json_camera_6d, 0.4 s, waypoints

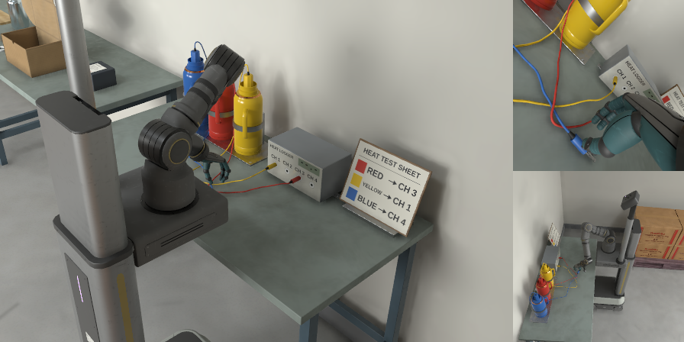R -129 28 1876, 5 89 45, 87 -26 41, 24, tips 13 21 105, 18 58 105, 3 58 105. Base. Camera 1083, 1 -85 -53
{"arm": {"position": [-0.129, 0.028, 1.876], "rotation": [-0.484, -0.377, 0.789, 0.874, -0.256, 0.414], "gripper": 0.024, "thumb": [0.013, 0.021, 0.105], "index": [0.018, 0.058, 0.105], "middle": [0.003, 0.058, 0.105]}, "base": [0.000, 0.000, 0.000]}

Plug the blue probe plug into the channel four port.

{"arm": {"position": [-0.129, 0.036, 1.880], "rotation": [-0.481, -0.380, 0.790, 0.876, -0.250, 0.413], "gripper": 0.018, "thumb": [0.013, 0.028, 0.104], "index": [0.018, 0.055, 0.105], "middle": [0.003, 0.056, 0.105]}, "base": [0.000, 0.000, 0.000]}
